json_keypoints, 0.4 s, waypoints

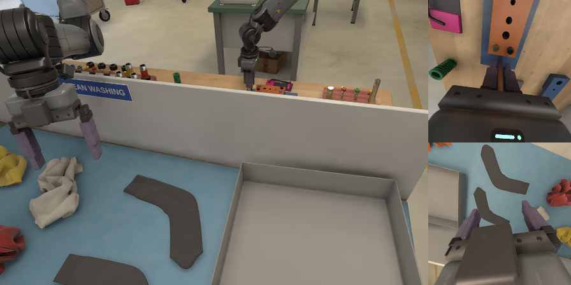R 598 -220 385, 24 0 -97, 0 -100 0, 94. L -31 279 88, -1 0 -100, 88 -48 -1, 17. Base. Camera 1017 15 727, -75 6 -66, 16 98 -9
{"right": {"points": [568.7, -220.1, 501.5, 597.8, -163.0, 385.1, 597.9, -277.0, 385.0]}, "left": {"points": [-30.3, 278.3, 207.5, -14.7, 269.6, 87.4, -47.5, 287.6, 87.7]}, "base": [0.0, 0.0, 0.000]}

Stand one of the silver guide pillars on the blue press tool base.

{"right": {"points": [568.8, -221.2, 502.2, 597.9, -164.2, 385.8, 598.0, -278.2, 385.8]}, "left": {"points": [-28.6, 278.3, 185.0, -20.1, 274.3, 64.9, -37.7, 283.9, 65.0]}, "base": [0.1, 0.1, 0.000]}
